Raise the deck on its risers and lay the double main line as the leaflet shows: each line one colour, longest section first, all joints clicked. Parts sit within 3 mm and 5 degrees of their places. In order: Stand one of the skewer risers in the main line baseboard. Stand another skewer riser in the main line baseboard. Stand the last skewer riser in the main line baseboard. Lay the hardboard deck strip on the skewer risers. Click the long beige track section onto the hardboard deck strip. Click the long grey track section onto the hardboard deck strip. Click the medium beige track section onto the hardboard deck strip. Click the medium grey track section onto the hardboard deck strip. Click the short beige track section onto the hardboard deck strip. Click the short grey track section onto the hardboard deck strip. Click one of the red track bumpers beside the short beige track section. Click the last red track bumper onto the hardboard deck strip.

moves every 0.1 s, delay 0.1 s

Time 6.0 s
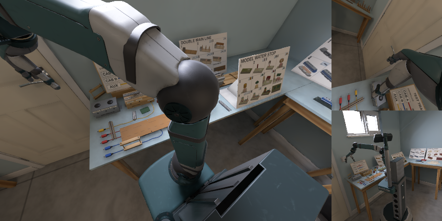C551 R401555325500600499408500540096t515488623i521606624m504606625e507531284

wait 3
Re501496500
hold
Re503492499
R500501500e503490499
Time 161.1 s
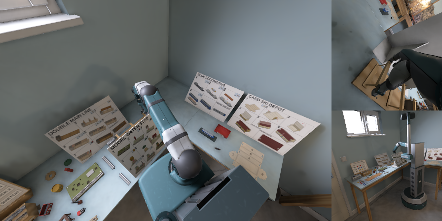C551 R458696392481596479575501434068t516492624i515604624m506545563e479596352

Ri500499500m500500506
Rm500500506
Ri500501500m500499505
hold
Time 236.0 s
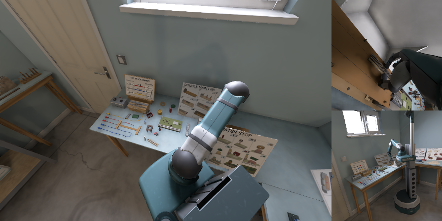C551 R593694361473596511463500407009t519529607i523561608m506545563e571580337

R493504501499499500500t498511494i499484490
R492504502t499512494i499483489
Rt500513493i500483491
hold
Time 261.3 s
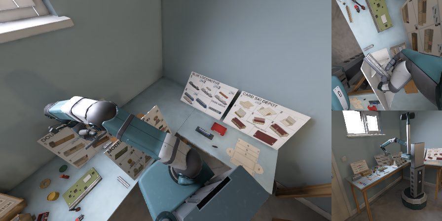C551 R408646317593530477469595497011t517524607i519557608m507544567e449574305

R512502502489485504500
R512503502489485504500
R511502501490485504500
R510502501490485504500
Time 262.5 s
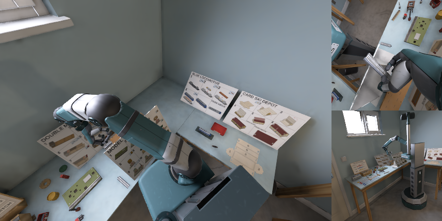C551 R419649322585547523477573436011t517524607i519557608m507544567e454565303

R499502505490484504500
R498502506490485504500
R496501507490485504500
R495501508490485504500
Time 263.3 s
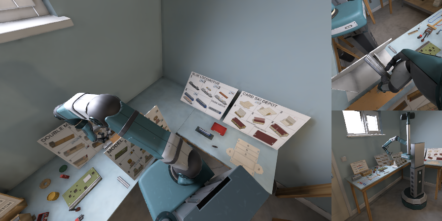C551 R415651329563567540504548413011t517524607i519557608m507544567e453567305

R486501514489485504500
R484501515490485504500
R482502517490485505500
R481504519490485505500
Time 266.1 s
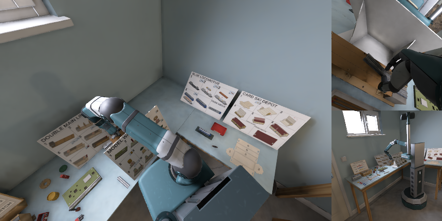C551 R413685345508599512576502435011t517524607i519557608m507545566e449586318

R500517500
R501516500499499500500
R500514500
R500510500
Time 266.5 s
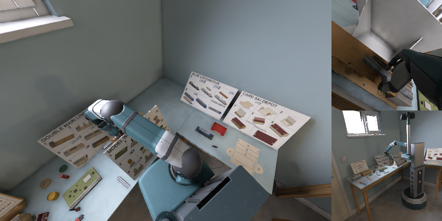C551 R413691345507599510578501438011t516524607i519557608m507545566e448589319

R500505500
R500502500t500502499
Ri501495497
Rt501503499m500500499
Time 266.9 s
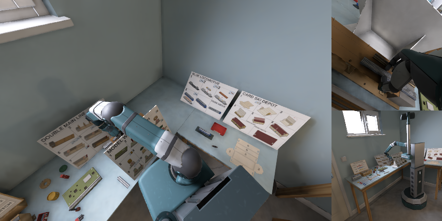C551 R413693346507599509578500438011t516524607i519557608m507545566e448591320

Rt500504499i501494497m500500498
Rt500503499i501495498
R500501500t499501499i500498499m500500501
R500500500t499498499i500501500
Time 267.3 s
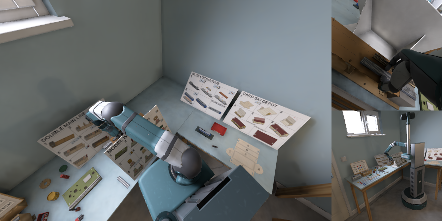C551 R413693345507599509578500438011t517524608i519557608m507545565e448591320

Rt499496500i499504500
Rt500496500
Rt500500499i500503500
Rt501505499
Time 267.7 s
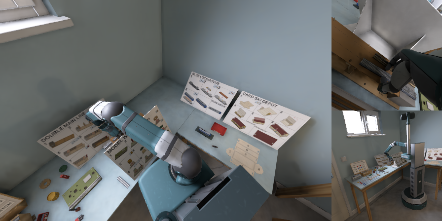C551 R413693345507599509578500438016t516521608i518559607m507545566e448591319

Rt501506499i500496501m500499508
R497500500500499500500t501506499
R494501500499498500500t501506499i500495500
R495501500t501505500i501495500
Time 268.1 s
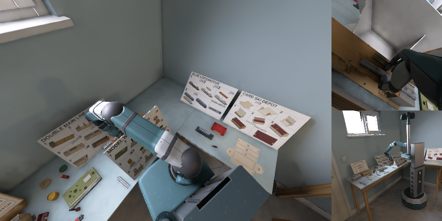C551 R412693345507599509579500438009t517526607i518557608m507543572e447591319

Rt501505500i501495500
Rt500501499i500498499
Rt500504499i500497498m500500498
Rt500504498i500496497m500500497
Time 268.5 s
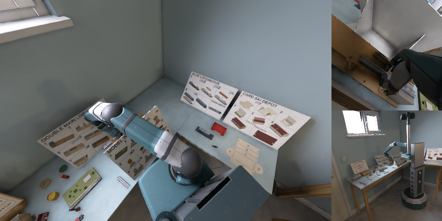C551 R411693345507599509579500439002t518531607i519553609m507543574e447593319

R500500500t500505498m500500497
R500500499501501500500i501494497m500500497
R501500497502503499500m500500497
R501501496503504497500m500500497
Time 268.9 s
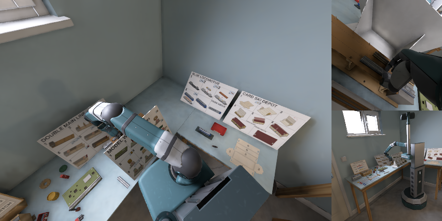C551 R411693345507599509579500439001t518533607i519554609m507544571e447593319

R499501496503503498500m500500497
R498501497
R499501498m500500497
hold
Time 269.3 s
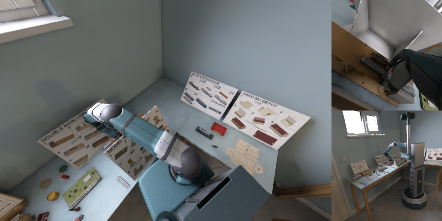C551 R411693344510599512577500436001t518533607i519555609m507544567e446593318

Rm500500497
hold
hold
Rm500501499
R500501501499499500500
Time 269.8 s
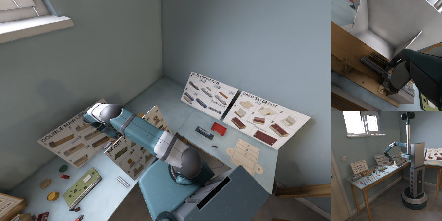C551 R411693343510599512577500436001t518533607i519554609m507544564e446593318

R500501500
R499501499499499500500
hold
R499501498500500500500
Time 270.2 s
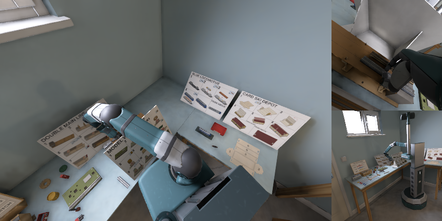C551 R410693343510599511577500437001t518533607i519555609m507545563e446593318

R498501498
R498501497
R498501497500500500500
R498501497
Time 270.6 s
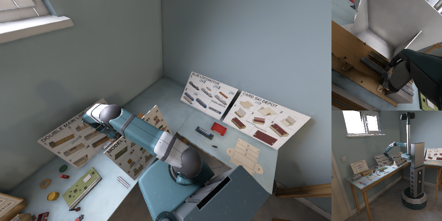C551 R410693342510599512577500437001t518533607i519555609m507545563e446593317

R498501498500500499500
hold
R500501500500500500500
hold
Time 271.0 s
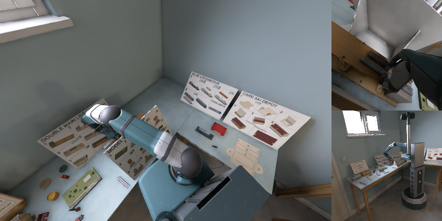C551 R409693342511599512577499437001t518533607i519555609m507545563e445594317

hold
R499501500499499501500t499505496i502490494
R498501499499497501500t500512492i503485489m500500502
R498501498499498501500t501518488i505479484m500500501
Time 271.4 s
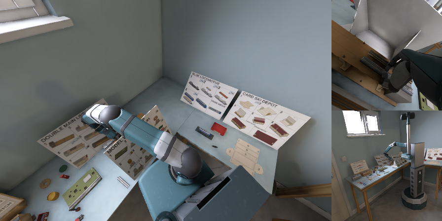C551 R409693342510599512578500438001t518533607i519555609m507545563e445593317

R497501497500499500500t501519488
R496501496t501521487i505478483
R495502495t501521486i505477482m500500499
R495502494501500499500t501522486
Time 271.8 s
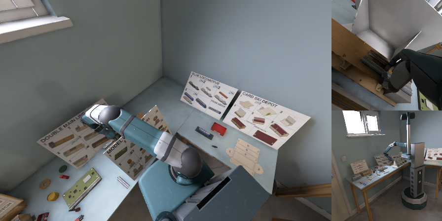C551 R408693341509599512579500439001t519533607i519554609m507545564e445594316

R495502493t502522485
R494502492
R493502492501499500500
R494502493
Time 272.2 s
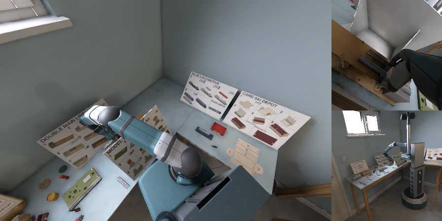C551 R407693340510599512579500438001t523533608i519553609m507545563e444594315

hold
hold
R499502500500500500500t498518489i504483488
R502502504499500500500t499507497i501494497
R503502505t500499500i500501500
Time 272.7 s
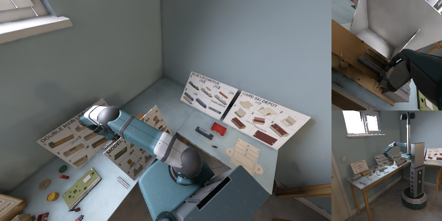C551 R407693340509599513579501439001t524533608i519553609m507545563e444593315

Rt500496500i500503500
R502502503500501500500t501494500i500505500
Rt498493501i499510499m500499505
R501501501t495495500i499510499m500500506
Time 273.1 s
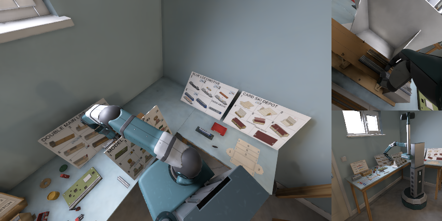C551 R409693341509599512579500438006t524529607i519556608m507545563e445593316

Rt494500499i498509499m499500506
R501500500t496498499i498513500m499500506
R500497499t497496499i497515499m500499505
R499492499i498513499
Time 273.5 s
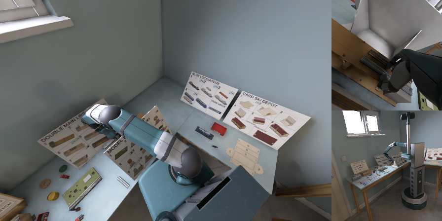C551 R409694342509599512578500438013t518526607i517566607m506544570e445593317

R500487499t499498500i499505500
R500483500i500496501m500500501
R500480500i501494501
R500475500i501495501
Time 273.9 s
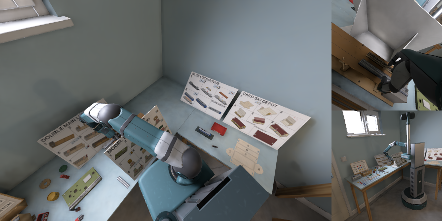C551 R409688341509599512579500438021t517523607i516575607m507543574e447588316

R500467499501501499500
R500458498502503499500
R500451496504505498500
R500448494506507497500
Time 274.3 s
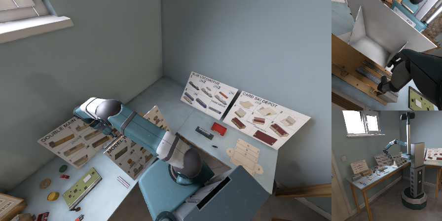C551 R409672341510598514577501436020t517523607i517572608m506543574e450578313

R499448492508510495500
R498452490510512494500
R498459490512514494500
R499467490512514494500
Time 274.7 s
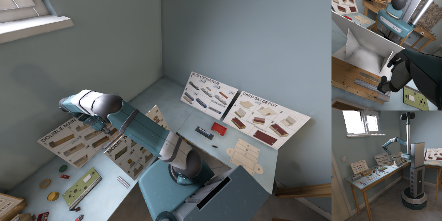C551 R409653338518596523568505427019t517523607i517572608m506543574e453571310

R499473490512514495500
R499478490512514495500
R499482490512515495500
R499485490512515495500
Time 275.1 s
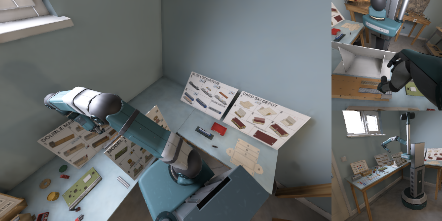C551 R408639334533587535550516415019t517523607i517572608m506543574e454567305

R499487491512514495500
R500488491511514495500
R500490492512514495500
R499491492512515496500
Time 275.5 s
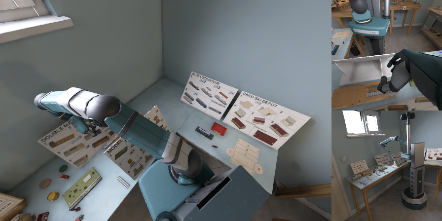C551 R409634330546579541535526410019t517523607i517572608m506543574e453567304

R500492492512515496500
R500493492512515496500
R500494492512514496500
R500495492511514496500
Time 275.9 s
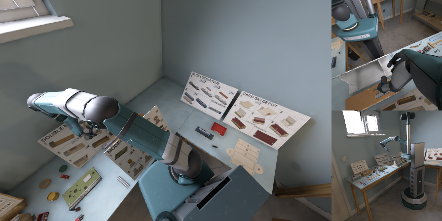C551 R409629326562566542515543411019t517523607i517572608m506543574e452567302

R500495492512515496500
R500496493512515496500
R500497493511515496500
R500497493511515496500
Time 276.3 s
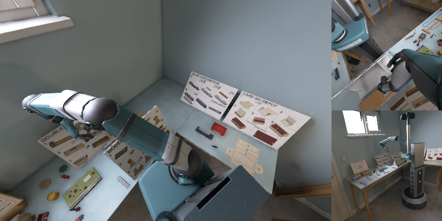C551 R409627322574555538499558418019t517523607i517572608m506543574e452568301

R501497493512515496500
R501498494512515497500
R501498494511515497500
R501498494511515497500
